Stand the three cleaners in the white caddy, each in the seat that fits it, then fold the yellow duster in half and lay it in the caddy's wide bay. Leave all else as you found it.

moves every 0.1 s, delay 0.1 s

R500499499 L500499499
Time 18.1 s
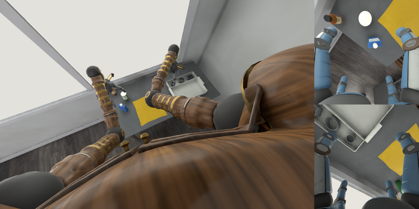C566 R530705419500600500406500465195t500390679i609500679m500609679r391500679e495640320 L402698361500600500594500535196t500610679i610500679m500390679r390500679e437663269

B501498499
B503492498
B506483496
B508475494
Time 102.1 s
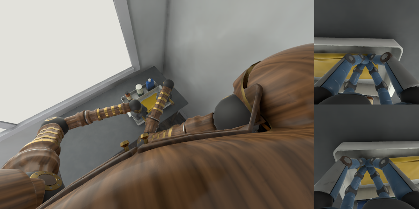C566 R512726359489599501402489516007t500485678i508498675m501512677r489502677e487652260 L465726325503599511483511402007t500514679i504502674m502487678r490497677e371633276

Rt500508496 Lt500490494i496498498r510503494
Rt500506496i496502497m499492495r508498495 Lt500492495i499498499m498510494r508503495
Rt500499498i505502500m499501498r499498498 Lt500499497i508498501m498501497r499503498
Rt500492500i514502503m499511501r489498501 Lt500508499i518498504m498491500r488503501
Rt500489501i517502504m499514502r486498502 Lt500511500i521498505m498488501r484503502
Rt500490502r485499503 Lt500510501i517499505
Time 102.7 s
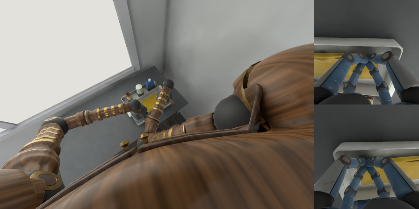C566 R512726359489599501402489516012t500483677i512499675m500514676r487501677e487652259 L465726325503599511483511402012t500516678i510501674m501485677r488499677e371633276

Rt500495501r492500501 Li508500502
Rt500499500r497500500
hold
R501496500r501500500 L501497499
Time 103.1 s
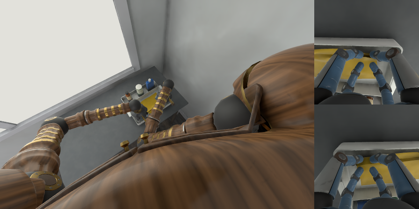C566 R512726359489599501402489516032t500474679i525500679m500526679r473500679e487652260 L465726325503599510483511402031t500526679i526500679m500475679r474500679e371633276

R500491500 L500491500
R500483501 L500483501499500500500e496492505
R499474502499500499500 L499474502e495488508
R500468504t500494500i506500500m500506500r494500500 L497468503499499500500t500505500i505500500m500494500r495500500e493487507
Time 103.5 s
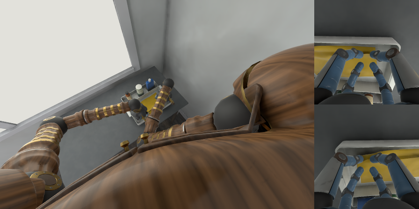C566 R512722359489599501402489516032t500474679i526500679m500526679r474500679e486651260 L465722325503599510483510402032t500526679i526500679m500475679r474500679e370631277

R503465507500500498500t500491500i509500500m500509500r491500500 L493465500498499501500t500509500i509500500m500490500r491500500
R509464514500500497500e498500521 L485463497497500501500
R517464521499500496500e492494535 L476463491496500501500
R523465525499500496500e479481545 L469464488495500502500t500501500
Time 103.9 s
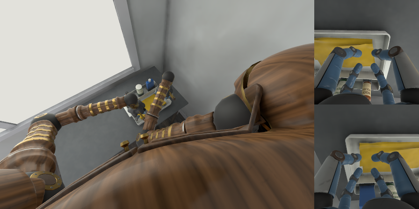C566 R513707363492600501402492516047t500466679i533500679m500533679r467500679e485651265 L461707325502600508484508402047t500534679i533500679m500467679r467500679e365624279

R522465526500500497500e469468549 L468465488495500502500
R519469523500501497500e470466543 L474470490496500501500
R514476516500500497500e478471532 L482477493497500501500
R510486509501500497500e486481519 L490486495
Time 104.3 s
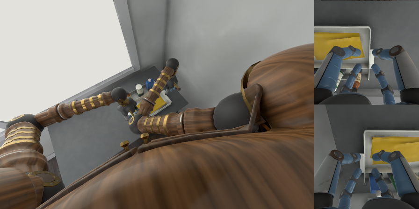C566 R522693374497600500401497517050t500465679i535500679m500535679r465500679e474639284 L448692320501600502484502401051t500535679i535500679m500465679r465500679e355615273

R506494504e494491508 L496494497
hold
R501500500500500500500
hold
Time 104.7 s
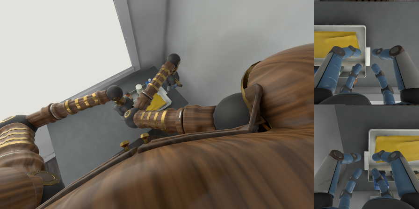C566 R525689376500600500401500517050t500465679i535500679m500535679r465500679e471634289 L445689319500600500484500401051t500535679i535500679m500465679r465500679e352612272

hold
hold
R495505499504500503500t500502500i497500500m500497500r503500500
R489511500508500506500t500508500i491500500m500492500r508500500
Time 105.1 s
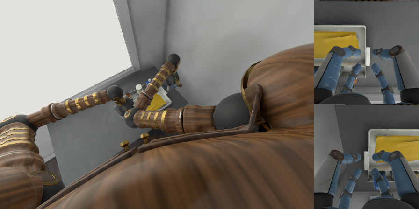C566 R525689376500600500401500517050t500465679i535500679m500535679r465500679e471634289 L445689319500600500484500401051t500535679i535500679m500465679r465500679e353612272

R483515500510500507500t500512500i488500500m500488500r512500500
R479518501510500506500t500512500i487500500m500488500r512500500
R475522502509500506500t500509500m500491500r509500500e495498477
R473525502509500507500t500505498i491500496m500492496r508500496e495498477
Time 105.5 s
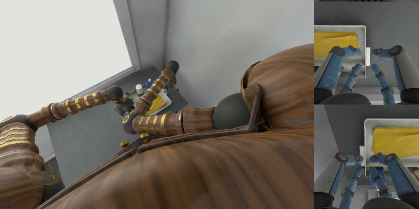C566 R515697378490598515402487516026t500478679i522500680m500523679r477500679e468635278 L445689319500600500484500401051t500535679i535500679m500465679r465500679e353612273

R473525502510500507500t500502500i497500500m500497500r502500500e497499476
R473526502510500507500t500502499i496500498m500496498r504500498e499501477
R475528502510500507500t500509496i488500494m500488494r512500494e501503479
R478530503510500506500t500502501i499500501m500498501r502500501e504505481
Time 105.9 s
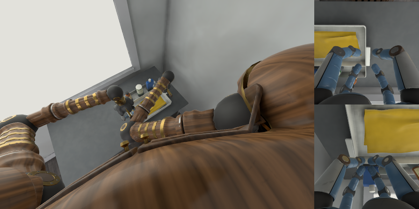C566 R504707379481594527404477513018t500481678i517500678m500519678r481500678e468634270 L445689319500600500484500401051t500535679i535500679m500465679r465500679e353612273

R483530503510500506500t500503498i494500497m500494497r505500497e507508484
R488530503509500506500t500497502i505500503m500505503r495500503e510510488
R493526503506500504500m500503502r497500502e509509495
R496521503t500498502
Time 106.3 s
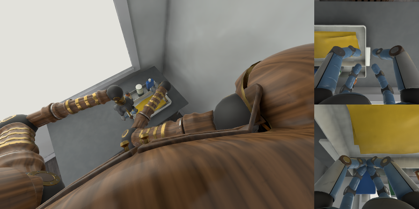C566 R495720382472588539406466509008t500485677i512500676m500513676r487500676e470637262 L445689319500600500484500401051t500535679i535500679m500465679r465500679e353612273

R499516502
R500511502
R501507501
R501504499
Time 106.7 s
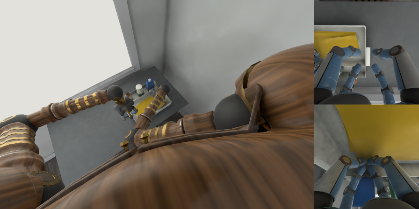C566 R494728383471587541407465509014t500483679i516500678m500517679r483500679e473640262 L445689319500600500484500401051t500535679i535500679m500465679r465500679e353612273

R501502499
Rt500498501
R502501498i501499501
R504501496t500497502
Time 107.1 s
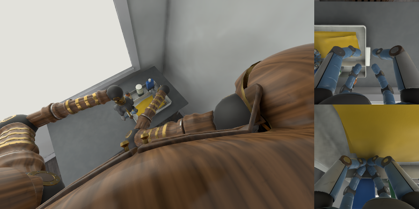C566 R494729383471587541407465508012t500485678i516501678m500517679r483500679e473640263 L445689319500600500484500401051t500535679i535500679m500465679r465500679e353612273

R506501494i502499501
R507501493t500496502
R507501493t500495503i503498502
R507501494
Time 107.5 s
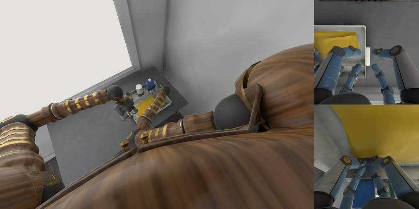C566 R495729381471586541407465508012t500485678i515501678m500517679r483500679e474641261 L445689319500600500484500401051t500535679i535500679m500465679r465500679e353612273

R506501495t500495503i503498502
R505502496t500495502
Rt500494502
R503501498i504498501
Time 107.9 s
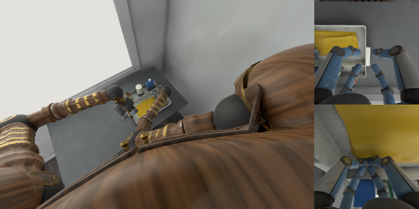C566 R497728380471586541407465508012t500485678i516500679m500517679r483500679e474641260 L445689320500600500484500401051t500535679i535500679m500465679r465500679e353612273

R503496499t500494503e497497504
R502490499
R501480499i501500501
R502471499499500500500t500499499i501501500m500503500r497500500
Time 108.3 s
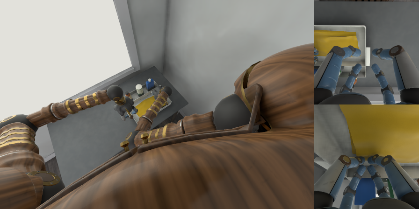C566 R498726379471586541407465509018t500479681i519498680m500517679r483500679e473640260 L445689319500600500484500401051t500535679i535500679m500465679r465500679e353612273

R507464500496500498500t500495498i506501499m500508500r491500500e490491509
R512461501494500496500t500490498i512501499m500514500r486500500e490490517
R520463501492500495500t500490499i512501499m500513500r487500500e494494522
R527466501492500495500e499499526
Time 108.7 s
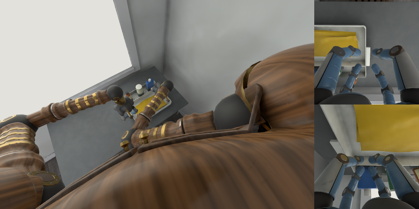C566 R500712379474589537406468510029t500474679i524499679m500523678r476500678e469636262 L445689319500600500484500401051t500535679i535500679m500465679r465500679e353612273

R532469501492500495500i504500500e502502529
R533471500492500495500e505503531
R532473500491500494500e507504532
R528475501491499494500e507503531
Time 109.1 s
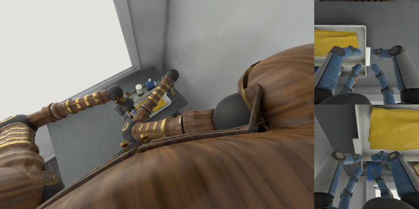C566 R513698379482595526404478514044t500468679i532500678m500532679r468500678e470636273 L445689319500600500484500401051t500535679i535500679m500465679r465500679e353612273

R523480501492500495500
R517486500493500495500
R510493500495500497500
hold
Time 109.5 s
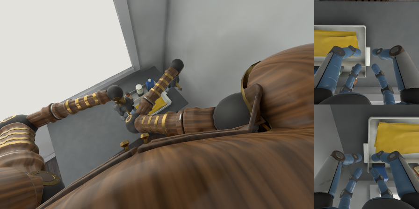C566 R523689379490598515402488516045t500468679i532500678m500532679r468500678e472638284 L445689319500600500484500401051t500535679i535500679m500465679r465500679e353612272

hold
hold
hold
hold
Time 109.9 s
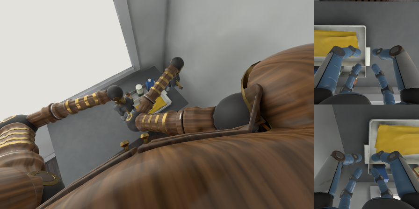C566 R523689379491599513402489516045t500468679i532500678m500532679r468500678e473638285 L445689319500600500484500401051t500535679i535500679m500465679r465500679e353612272

R501500499
hold
R501500499
hold
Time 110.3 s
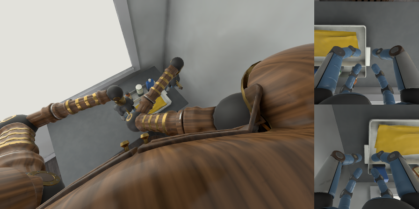C566 R523689379490599513402488516045t500468679i532500678m500532679r468500678e473638285 L445689319500600500484500401051t500535679i535500679m500465679r465500679e353612272

hold
hold
hold
hold
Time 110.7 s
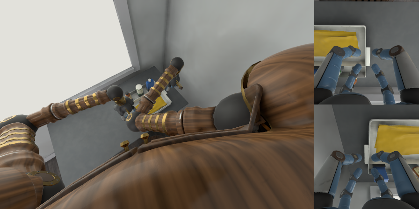C566 R523689379490599513402488516045t500468679i532500678m500532679r468500678e473638285 L445689319500600500484500401051t500535679i535500679m500465679r465500679e353612272

done
